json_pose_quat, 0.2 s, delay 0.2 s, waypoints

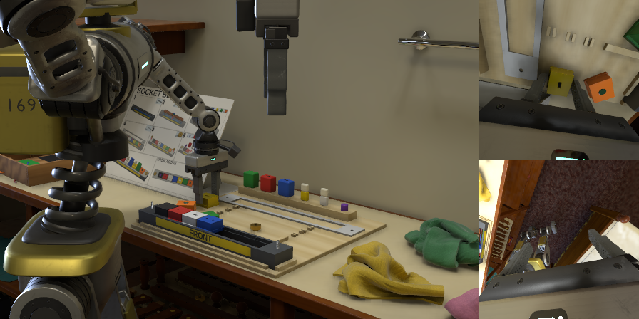R 313 -345 1229, 0 0 -100, 0 -100 0, 110. L 184 598 812, 0 0 -100, -67 -74 0, 50. Base. Camera 273 -1180 1361, 0 97 -24, 100 0 0
{"right": {"position": [0.313, -0.345, 1.229], "rotation": [0.000, 1.000, -0.001, 0.000], "gripper": 0.110}, "left": {"position": [0.184, 0.598, 0.812], "rotation": [0.001, -0.932, 0.362, 0.000], "gripper": 0.050}, "base": [0.000, 0.000, 0.000]}

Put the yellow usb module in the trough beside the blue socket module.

{"left": {"position": [0.186, 0.592, 0.843], "rotation": [0.000, -0.932, 0.362, 0.000], "gripper": 0.033}}
